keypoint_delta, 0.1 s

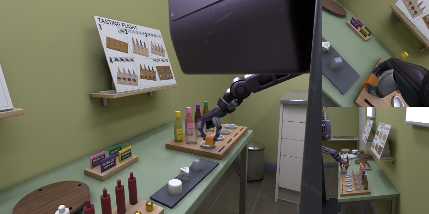R 166 243 704, 0 100 -1, -85 0 53, 25, tips 13 20 104, 20 57 105, 5 57 105, -8 34 48, -18 35 43. Base. Camera 1178, -1 18 98, 100 4 0

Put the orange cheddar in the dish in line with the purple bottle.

R513495526485501503517501497t501512497i499494498m500495498r500501499l500499500 B500500500
